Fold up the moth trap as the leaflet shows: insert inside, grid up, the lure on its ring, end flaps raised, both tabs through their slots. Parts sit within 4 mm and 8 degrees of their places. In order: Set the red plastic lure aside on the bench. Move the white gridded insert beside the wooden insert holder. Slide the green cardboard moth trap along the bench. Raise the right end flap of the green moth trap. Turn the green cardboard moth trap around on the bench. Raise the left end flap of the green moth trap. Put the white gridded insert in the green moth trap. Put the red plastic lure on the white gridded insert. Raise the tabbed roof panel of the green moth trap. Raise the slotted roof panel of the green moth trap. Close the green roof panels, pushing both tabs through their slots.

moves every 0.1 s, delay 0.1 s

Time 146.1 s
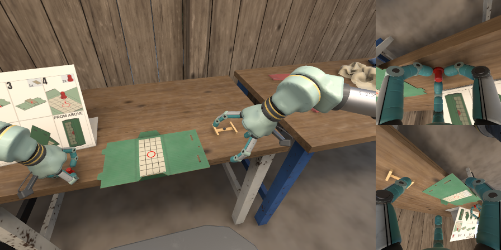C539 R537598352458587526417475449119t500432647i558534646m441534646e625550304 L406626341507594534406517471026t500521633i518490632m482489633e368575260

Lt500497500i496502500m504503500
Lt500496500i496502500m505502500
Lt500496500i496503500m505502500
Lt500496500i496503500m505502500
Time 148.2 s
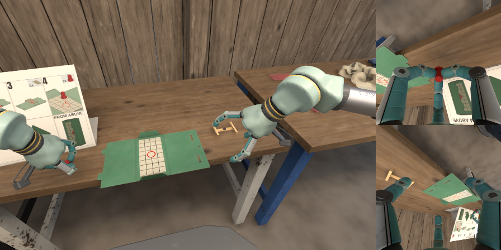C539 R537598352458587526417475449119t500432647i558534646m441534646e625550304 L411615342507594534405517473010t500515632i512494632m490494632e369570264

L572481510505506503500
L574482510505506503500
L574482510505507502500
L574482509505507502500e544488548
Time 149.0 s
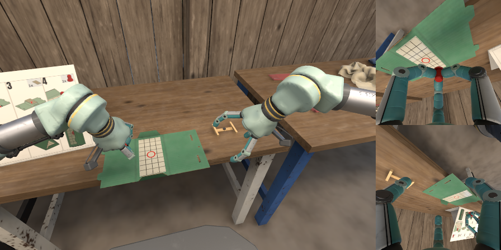C540 R537598352458587526417475449119t500432647i558534646m441534646e625550304 L457603350507590543402513488010t500515632i511494632m490494632e392564293

L522494502
L510496500501501500500
Lm504502498
hold
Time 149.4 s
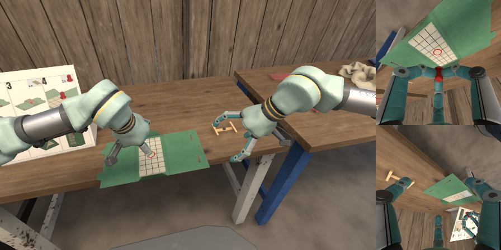C540 R537598352458587526417475449119t500432647i558534646m441534646e624550304 L467601351507589544401512491010t500515632i512494632m490495631e399562298

hold
hold
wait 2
L498499498
hold
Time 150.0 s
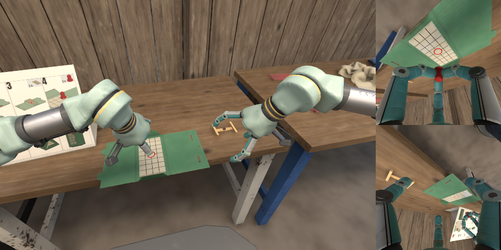C540 R537598352458587526417475449119t500432647i558534646m441534646e624550304 L468601351507589545401512491011t500515632i512494632m490494632e400562299

hold
hold
hold
L501507506492500501500
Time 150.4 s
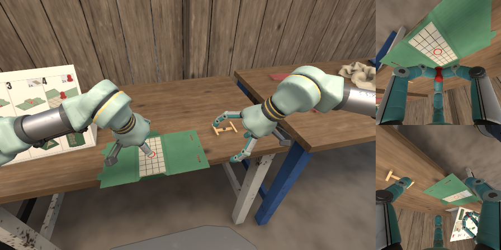C540 R537598352458587526417475449119t500432647i558534646m441534646e624550304 L467601351507589545401512491011t500515632i512494632m490494632e399562298

L502516513484500503500
L504525521476500504500
L504531525472500505500
L504534524472500504500
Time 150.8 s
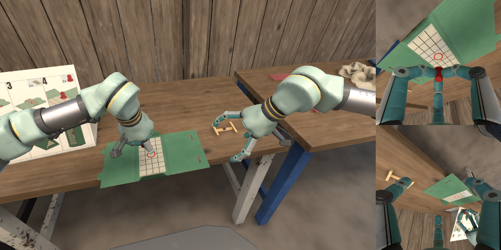C539 R537598352458587526417475449119t500432647i558534646m441534646e625550304 L468607355504596528401507489011t500515632i512494632m490494632e405562302

L503535520476500503500
L502535513484500502500
L500533506491500501500
L499528501
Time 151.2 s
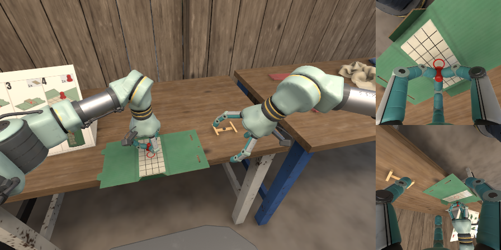C540 R537598352458587526417475449119t500432647i558534646m441534646e624550304 L469619361500600502401501489011t500515632i512494632m490494632e419562308

L499519500t500495497m503503499
L500511499
L500505499t500496497
Lt500498499i497502498m501501499
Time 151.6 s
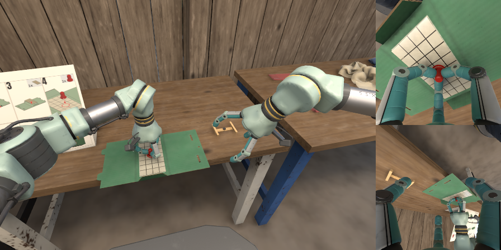C540 R537598352458587526417475449119t500432647i558534646m441534646e624550304 L469625361500600500401500489010t500515632i512494632m490495632e422566308

L499501499t500501501i500500501m500499500
Lt500502501i502499501m499498500
Lt500503500i503498500m497498500
Lt500504500i504498500m496497500
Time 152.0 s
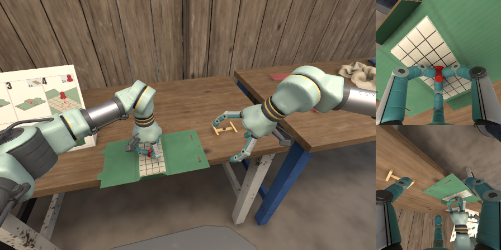C540 R537598352458587526417475449119t500432647i558534646m441534646e624550304 L469626361500600500401500489013t500516632i513493632m489494632e422567308

Lt500509501i508495500m491495500
Lt500510501
Lt500505500
Lt500500499
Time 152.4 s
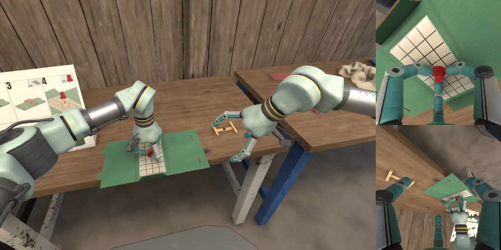C540 R537598352458587526417475449119t500432647i558534646m441534646e624550304 L469626361500600500401500489030t500526633i520489632m481489632e422567308

Lt500498500
Lm499499500
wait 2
R486500499497500502500 L499487499
R472501500494501503500 L498476498
R452503500490502505500 L492465493503500497500
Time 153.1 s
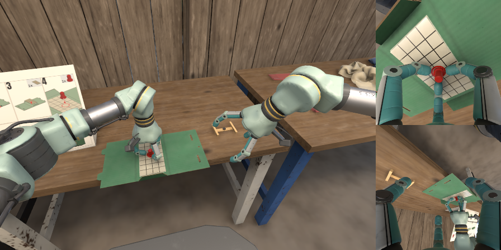C540 R536598352457587526417475450119t500432647i558534646m441534646e624550304 L469625361500600500401500489032t500524633i521488632m479488632e422566308

R437504501487502507500e456505542 L484463485506500493500
R429505501484503508500e449506544 L471469474510499486500
R427506501484503508500 L459476463514499480500
R428506500484503508500 L450482455518499475500
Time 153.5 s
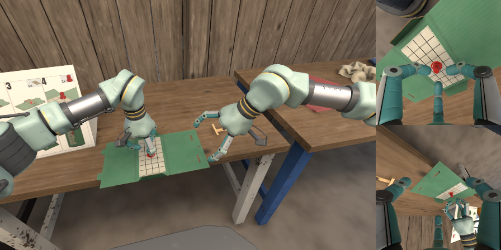C540 R518600352452586515419462456119t500432647i558534646m441534646e611551316 L465615358507600506401507489032t500524633i521488632m479488632e411563305

R429506500485503508500 L445483450520500473500
R440505500487502507500 L444484448521500472500
R454504499490502505500 L443484448521500472500
R472501499494501504500 L445485449520499473500
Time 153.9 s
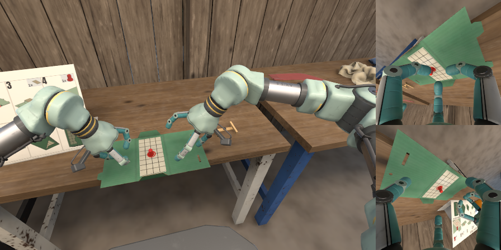C540 R496602352445584501421449466119t500432647i558534646m441534646e595555328 L450609344535590526408538493032t500524633i521488632m479488632e382575280

R486500499497501502500 L448486452519499475500
L457487460516499479500
L468490471513500484500
L481493483508500490500
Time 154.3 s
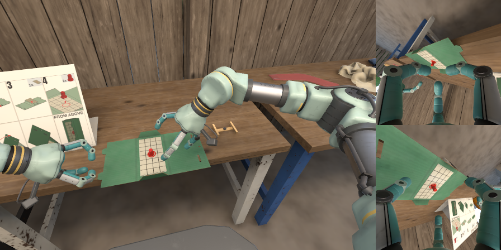C539 R489602352443582497422445470119t500432647i558534646m441534646e589557330 L435605330556571543421561502032t500524633i521488632m479488632e366584245

hold
hold
L500499499
hold
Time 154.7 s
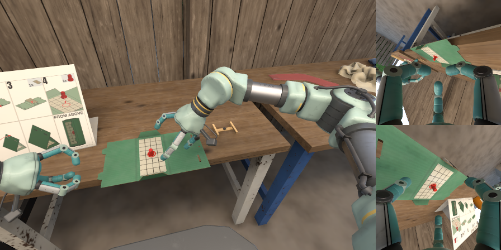C539 R489603353443582497422445470119t500432647i558534646m441534646e589558331 L428603325563560549428569508032t500524633i521488632m479488632e363583234

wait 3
L502499499
R502498500
hold
L502499499
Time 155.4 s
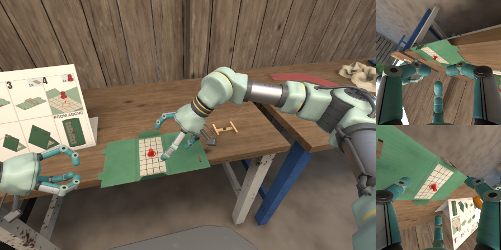C539 R489603353443582497422445470119t500432647i558534646m441534646e589557331 L428603325563560549428569508032t500524633i521488632m479488632e363583234

R501499499
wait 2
Lt500498501i499500501m500500502
Lt500485503i497500508m502501509
Lt500469507i497499517m502502517
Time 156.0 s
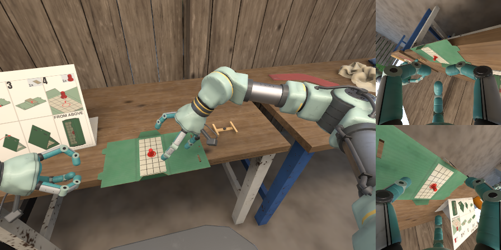C539 R489602353443582497422445470119t500432647i558534646m441534646e589557331 L429603325563560549428569508032t500524633i521488633m479488633e363583234

Lt500455502i497498520m501502520
Lt500458495i492501514m506504513
Li492502506m506504506
Lt500487492i494502501
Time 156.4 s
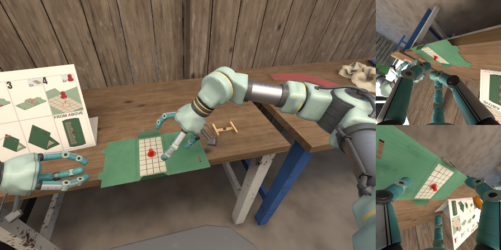C539 R489603353443582497422445470119t500432647i558534646m441534646e589557331 L429603325563560549428569508030t500481640i520485654m478488654e363583234

Lt500498498i497501499m503502499
Lt500503502i497503494m504502494
Lt500516510i496505480m505502480
Lt500528514i499505463m503501463
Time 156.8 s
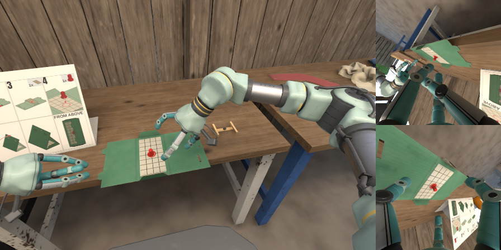C539 R489603353443582497422445470119t500432647i558534646m441534646e589557331 L429603325563560549428569508028t500470633i513488655m485492655e363583234

Lt500522510i506500463m496497463
Lt500520509
Lt500515507i501496483m499496486
Lt500507502i503498494m497497494
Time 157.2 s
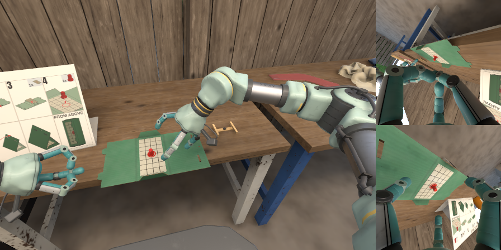C539 R489603353443582497422445470119t500432647i558534646m441534646e589557331 L429603325563560549428569508011t500489642i514494619m486494619e363583234

Li502499497
Rt500503501i499500501m501500501 Lm499499497
Rt500525506i493497504m506496504
Rt500550507i474488509m526484508
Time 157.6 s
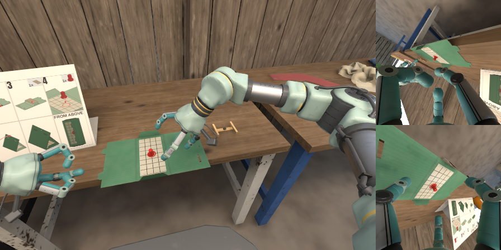C539 R489603353443582497422445470119t500432647i558534646m441534646e589557331 L429603325563560549428569508009t500500646i516491609m484490609e363583234

Rt500571497i464483509m537478508
Rt500578478i465483505m536479505
Rt500555476i477489501m525485501
Rt500531480m516490498
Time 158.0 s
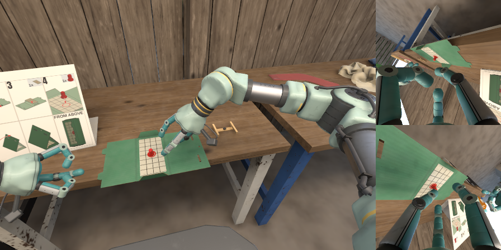C539 R489603353443582497422445470032t500504649i529520657m471516656e589557331 L429603325563560549428569508009t500500646i516491609m484490609e363583234

Rt500509493m506496499
Rt500496503i495496495m506497494
Rt500483511i494493480m504498480
Rt500476513i497494462m501500463
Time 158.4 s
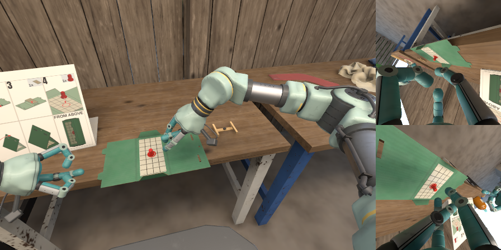C539 R489603353443582497422445470030t500532631i517514655m486507654e589557331 L429603325563560549428569508009t500500646i516491609m484490609e363583234

Rt500471513i504499460m494504462
Rt500480508i505502474m492506473
Rt500484508i501503484
Rt500495502i502502494m497503497
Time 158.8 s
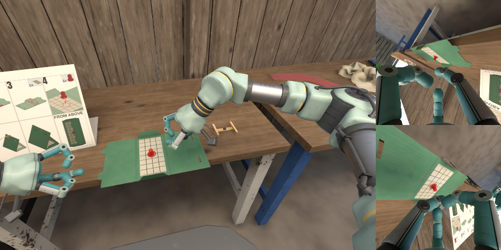C539 R489603353443582497422445470009t500505645i514508614m486507614e589557331 L429603325563560549428569508009t500500646i516491609m484490609e363583234

Rm499501498
R499502498t500499500 L500503500
R493510497m500500498 L499515502
R486521496 L497531504
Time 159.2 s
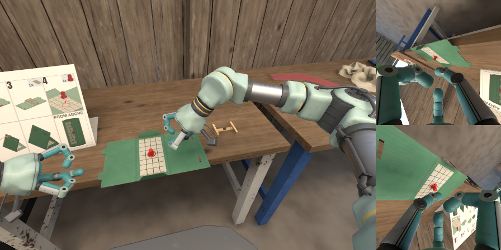C539 R489603353443582497422445470009t500500647i516509608m484510610e589558331 L429603325563560549428569508009t500500646i516491609m484490609e363583234

R478532495 L496547505
R475538494 L496555505
R477538494 L499556504
R484533495 L505549503
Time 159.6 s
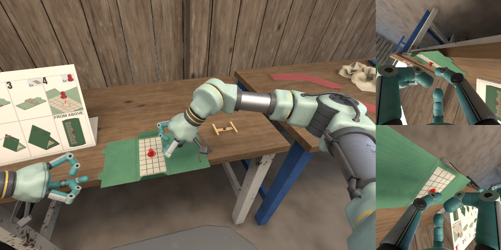C539 R484610352443582497422445470010t500501647i516510608m484510608e584563332 L427613327563560549428569508009t500500646i516491609m484490609e365589233

R492526497 L514534505
R498520498e495509500 L521520506
R500514499e496506500 L524508507
R501510499 L522498507
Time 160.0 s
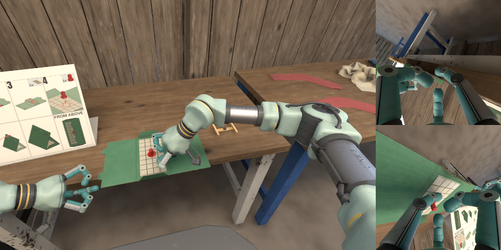C539 R479622350443582497422445470010t500501647i516510608m484510608e580569333 L430630328563560549428569508009t500500647i516491609m484490609e369596234

L514489504
L508482502
Rt500497502 L505475500
Rt500496502 L506472500
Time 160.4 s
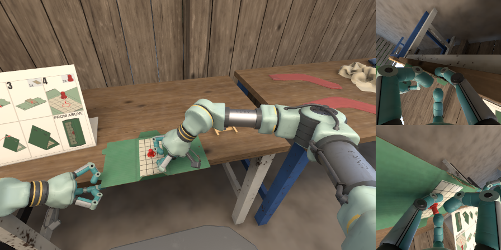C539 R478624351443582497422445470011t500503645i516510608m484510608e580570332 L436628330563560549428569508009t500500647i516491609m484490609e370598237

Rt500495503 L509468501
L513467502t500499500
Rt500494503 L518467504
Rt500493504 L523469505t500497499
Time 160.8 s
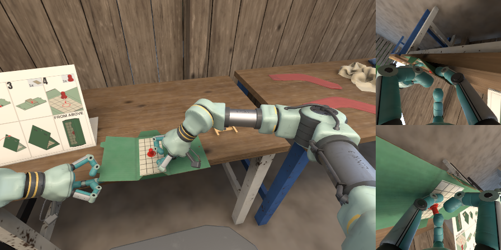C539 R479624351443582498422445470012t500504645i516510608m484510608e580570333 L438619331563560549428569508010t500502647i516491609m484490609e369595240

Rt500492504 L528472506
Rt500491505 L531475506
Rt500491505 L533479506t500497498
Rt500491505 L534484507
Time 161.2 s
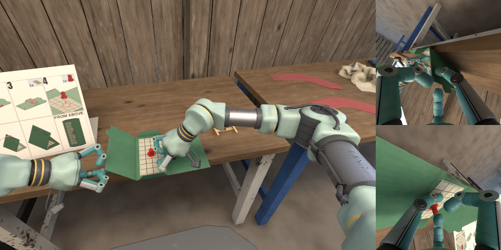C539 R479624351443582498422445470011t500503645i516510608m484510608e580570333 L446610333563560549428569508009t500501647i516491609m484490609e371594248

Rt500490505 L534489507
L532494507
Rt500490505 L530498506
Rt500490505 L526501505
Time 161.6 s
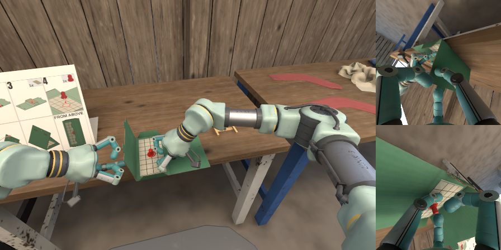C539 R478624351443582497422445470011t500502646i516510608m484510608e580570333 L456606335563560549428569508009t500500646i516491609m484490609e376596258

Rt500490505 L522502504
L517503503
Rt500489505 Lt500499500
hold
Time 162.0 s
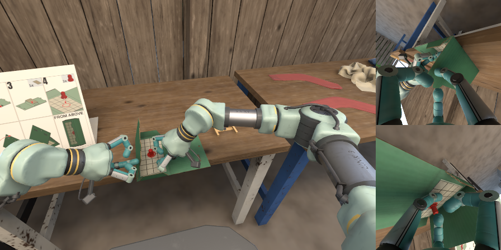C539 R478624351442582497422444470010t500501646i516510608m484510608e580570333 L463607337563560549428569508010t500499646i516491609m484490609e380598263

hold
L502499499
Rt500489505 Lt500501500
hold
hold
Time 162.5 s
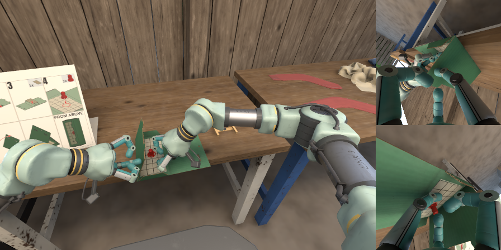C539 R478624351442582497422444470010t500501646i516510608m484510608e580570333 L465607337563560549428569508010t500499646i516491609m484490609e381599264

L498499499
L492497498
Rt500488505 L483495496
L475495494t500501501
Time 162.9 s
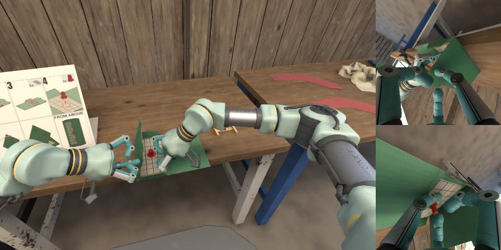C539 R478624351442582497422444470010t500501646i516510608m484510608e580570333 L464607337563560549428569508010t500499646i516491609m484490609e380598264

L468497492
L463502491
L462508491
L463514491e483493467
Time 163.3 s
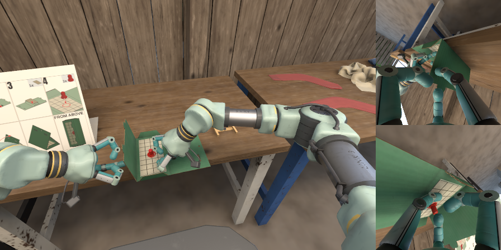C539 R478624351442582497423444470009t500500646i516510608m484510608e580570333 L453607334563560549428569508009t500500647i516491609m484490609e375596256

L467517492
L474518493
L481516495
hold
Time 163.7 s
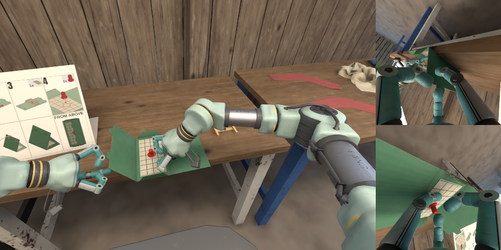C539 R478624351442582498423444470009t500500646i516510608m484510608e580570333 L443612332563560549428569508009t500500647i516491609m484490609e370594246

hold
hold
hold
R504496500 L494488499496500504500
R507490500 L487476500492501509500
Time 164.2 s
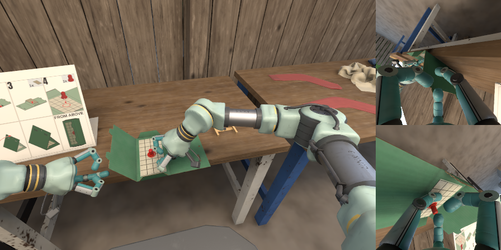C539 R478624351442582497422444470009t500500646i516510608m484510608e580570333 L441614332563560549428569508009t500500647i516491609m484490609e369594243

R518486501 L484462503486501515500
R530486501 L487454505481502520500
R544486502500500501500t500501500 L505452513477502524500
R556487502501500502500t500508497 L525456520475502526500
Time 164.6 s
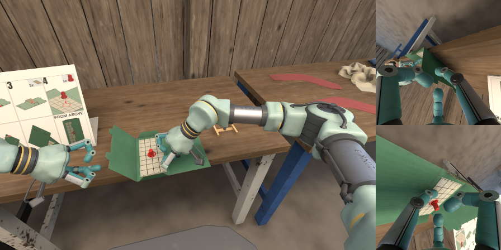C539 R483621351443582497422445470016t500490651i516510608m484510608e584568332 L436606332555574539420559500009t500500647i516491609m484490609e368584252

R563491501503501505500t500510496 L543472526477501524500
R567496500506502508500 L552491527481501521500
R568502498509503511500t500504498 L552513523488500514500
R568504496511503513500 L549530519
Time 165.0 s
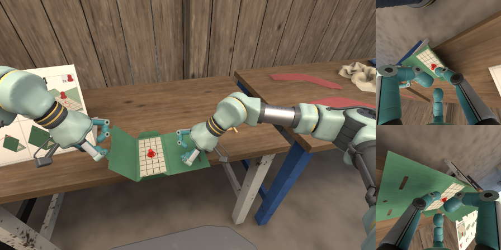C540 R499618352440580499424443470011t500498648i516510608m484510608e602567323 L443596338536591519408538490009t500500647i516491609m484490609e381566281

R565509495512503513500 L546540516
R560513496511503513500 L543545515500500501500
R543523496508503510500 L536543513
R523533498505502506500e513510481 L527540509
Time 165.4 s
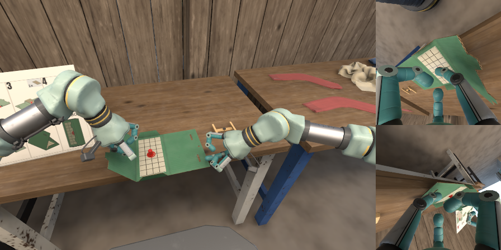C540 R522620351428569512432436464009t500500647i516510608m484510608e622570305 L461608345527596511405528488009t500500647i516491609m484490609e394569294

R499531497e498512499 L516533505
R483521496 L507528502
R475508496 L502521500
R475500496 L500516499
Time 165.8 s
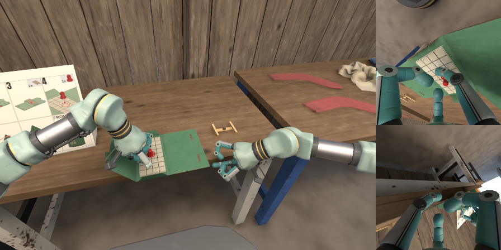C540 R526630351425564516435433463009t500500647i516510608m484510608e625573300 L468620348527596511405528488009t500500647i516491609m484490609e400576296

R481492496 L500509498
R489485497
R494476498
R495470498
